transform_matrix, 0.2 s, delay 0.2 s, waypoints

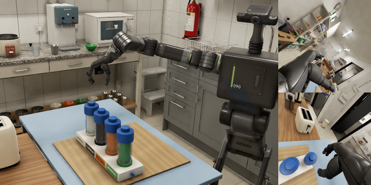R 493 -571 1137, 1 0 -100, 31 -95 0, 53, tips 15 13 124, 24 81 125, 7 81 125, -10 40 65, -22 40 58. L 517 218 1236, 31 -94 16, -94 -32 -5, 96, tips 15 12 123, 21 -106 124, 4 -106 125, -13 -107 122, -28 -104 102. Base. Camera 1593 293 1610, -81 -47 -35, -52 85 4
right matrix: 0.949 0.314 0.006 0.493 0.314 -0.949 -0.002 -0.571 0.005 0.004 -1.000 1.137; gripper: 0.053; thumb: 0.015 0.013 0.124; index: 0.024 0.081 0.125; middle: 0.007 0.081 0.125; ring: -0.010 0.040 0.065; little: -0.022 0.040 0.058
left matrix: -0.101 -0.944 0.313 0.517 0.136 -0.325 -0.936 0.218 0.985 -0.052 0.162 1.236; gripper: 0.096; thumb: 0.015 0.012 0.123; index: 0.021 -0.106 0.124; middle: 0.004 -0.106 0.125; ring: -0.013 -0.107 0.122; little: -0.028 -0.104 0.102
base: 0.000 0.000 0.000

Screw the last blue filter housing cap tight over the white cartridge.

right matrix: 0.949 0.314 0.002 0.476 0.314 -0.949 0.000 -0.558 0.002 0.000 -1.000 1.151; gripper: 0.054; thumb: 0.014 0.011 0.124; index: 0.025 0.080 0.126; middle: 0.006 0.081 0.125; little: -0.021 0.039 0.060
left matrix: -0.102 -0.944 0.313 0.517 0.136 -0.325 -0.936 0.218 0.985 -0.053 0.162 1.236
base: 0.000 0.000 -0.001
